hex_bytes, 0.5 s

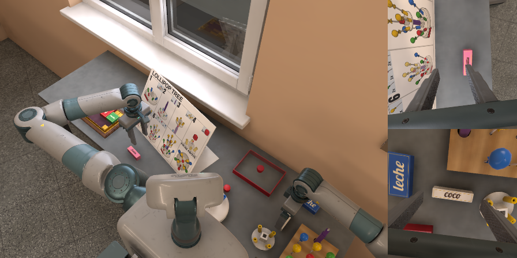R 365 1150 473, 0 100 0, -67 0 -74, 119. L -224 1111 801, 0 100 0, -65 0 -76, 55. Base. Camera 1208, 1 80 61, 100 -1 0

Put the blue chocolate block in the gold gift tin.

7FF7FE9107F780580B12480080080080080080092B800800800
